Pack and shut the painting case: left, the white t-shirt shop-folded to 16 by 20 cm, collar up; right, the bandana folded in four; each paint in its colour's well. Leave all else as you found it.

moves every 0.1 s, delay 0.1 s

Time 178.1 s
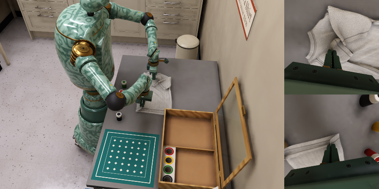C547 R500815520494600507402493517002e468735457 L519817583503600499488500401004e508743653

R500501500
hold
hold
R503502500501500502500 L500501500
R506505500502500503510 L501502501500500500508
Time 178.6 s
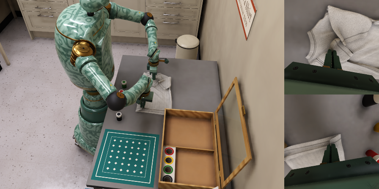C547 R500816520494600507402493516002e468736457 L519817583503600499488500401004e508743652

R506504500502500504507 L501502501
R504501499501500504504 L500501501500500500512
R505499499 L499499502
R506498500500500501511 L499497502
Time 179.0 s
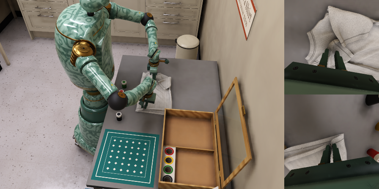C547 R503818519488599509402487515009e470737459 L520818583503600499488500401020e508743653

R507493499 L500493501
R510488498500500500506 L501488500500499500504
R514483498500500498500 L503483500500496499500
R517480498499500496503 L504480499501493499500
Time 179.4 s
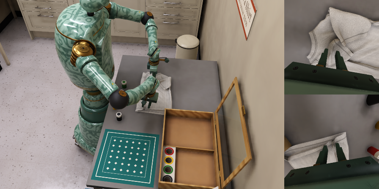C547 R506815519487599509402486515026e471735459 L520815583503600499488500401024e509741653

R523481498499500496500 L505482498501490500500
R527484498500499497503 L506487497500489501505
R530486498500499497500 L507490496500488500500
R530488498500499497504 L507491496500488500500
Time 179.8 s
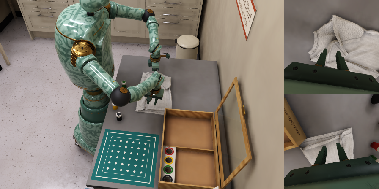C547 R516807518492599509402491515032e474731460 L522808583503600500502500400029e511736653

R530491498499499497500 L507492496500488500500
R529494498499499497503 L507493496500488500504
R529497498500499496500 L506494497500488500500
R529499497500499496500 L507495497500489500500
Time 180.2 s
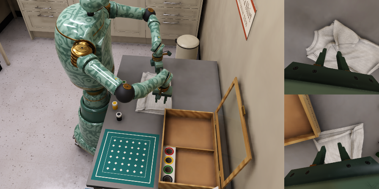C547 R529803517495600508401494513039e479730465 L525805581503600501520500402033e512734650

R525501497 L506497497500490500500
R521502499499500497503 L504498497500491500503
R515502499 L503498498500494500500
R510501499500500498500e505498506 L502499499500496499500
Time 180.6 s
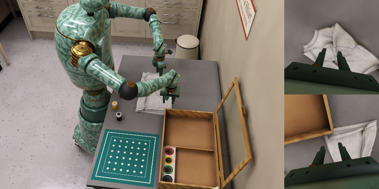C547 R540803516499600508401498513042e483731470 L528803579503600502536500407036e512732648

R505500500
hold
hold
L500499500
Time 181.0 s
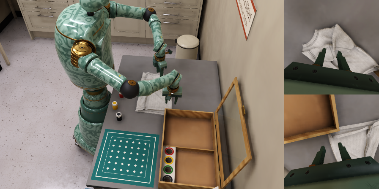C547 R543804516501600508401500512042e484731472 L529803579504600502539500408036e513732648

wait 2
R500502500 L502500498500502501500
R501505499499499501500 L506501496500504501495
R502509498498499501500 L510503493499506501500
R502512498498500501500 L512506492499507501493
